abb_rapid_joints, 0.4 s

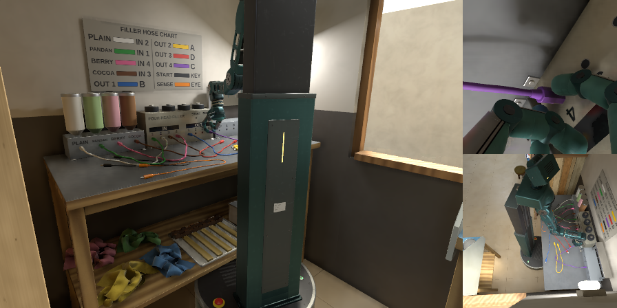R joints -4 14 76 -3 -103 -14, 491 39 48, 42 13 -90, 86 27 44, 32, tips 0 29 106, 18 10 147, -19 11 147. Torso joints 792. Base. Camera -889 458 298, 90 -35 -25, -36 -93 1
MoveAbsJ [-4.1,13.8,75.7,-3.1,-103.3,-13.7], vmax, fine, tool0;
g_MoveTo 31.5;
Set_thumb [0.0,29.3,105.9];
Set_index [18.2,10.5,147.4];
Set_middle [-18.9,10.9,147.4];
Set_torso [792.2];
Set_base [0.0,0.0,0.0];

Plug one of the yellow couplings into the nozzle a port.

MoveAbsJ [-4.1,13.8,75.8,-3.1,-103.3,-13.7], vmax, fine, tool0;
g_MoveTo 35.2;
Set_thumb [0.0,29.2,106.0];
Set_index [20.3,11.5,151.9];
Set_middle [-20.1,11.9,151.8];
